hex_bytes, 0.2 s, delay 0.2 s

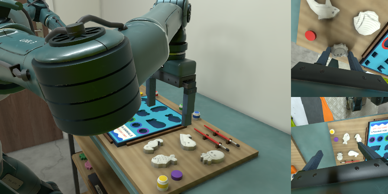R 52 231 496, 0 100 0, -59 0 81, 110. L -259 384 947, 0 100 0, 68 0 -73, 54. Base. Camera 431, 0 38 93, 100 -1 0

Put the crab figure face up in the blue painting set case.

8008008008008008000008698E77447FA7FAB559A0800800800
